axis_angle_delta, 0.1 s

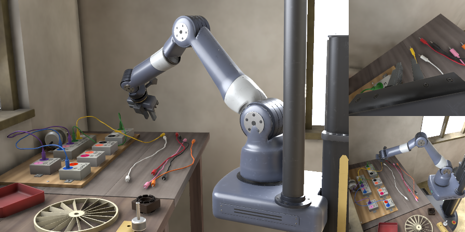R 621 -276 100, 9 -67 -74, -99 -1 -12, 24. Base. Camera -314 1203 458, 48 -86 -20, -88 -48 -4

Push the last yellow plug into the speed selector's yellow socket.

position: -1.1 -1.4 -2.1; rotation: -0.71 0.44 0.55 8.7
base: 0.0 0.0 0.0
